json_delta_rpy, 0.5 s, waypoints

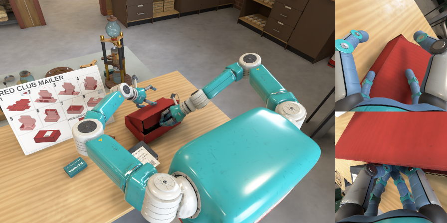R 421 18 97, 33 64 -70, -62 -41 -67, 0, tips 0 -6 122, 8 0 123, 0 6 123, -9 0 123. L 590 -6 116, 16 -77 -62, 5 -62 79, 95, tips 0 53 123, 53 0 123, 0 -55 123, -48 0 124. Base. Camera -119 420 861, 55 -43 -71, -55 -83 8

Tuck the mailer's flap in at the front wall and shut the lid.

{"right": {"position": {"x": 0.5, "y": -0.2, "z": 1.0}, "rotation": {"roll": -0.2, "pitch": -0.1, "yaw": 0.1}, "thumb": {"thumb_x": 0.0, "thumb_y": 12.6, "thumb_z": -8.0}, "index": {"index_x": -17.0, "index_y": 0.0, "index_z": -12.0}, "middle": {"middle_x": 0.0, "middle_y": -19.0, "middle_z": -13.0}, "ring": {"ring_x": 19.0, "ring_y": 0.0, "ring_z": -12.0}}, "left": {"position": {"x": -15.8, "y": 0.0, "z": -6.8}, "rotation": {"roll": 4.0, "pitch": -12.1, "yaw": -10.4}, "grip": 0.74, "index": {"index_x": 0.3, "index_y": 0.0, "index_z": 0.0}, "middle": {"middle_x": 0.0, "middle_y": 0.5, "middle_z": -0.2}, "ring": {"ring_x": -15.5, "ring_y": 0.0, "ring_z": -2.1}}, "base": {"forward": -0.6, "left": 0.0, "turn_left": 0.0}}
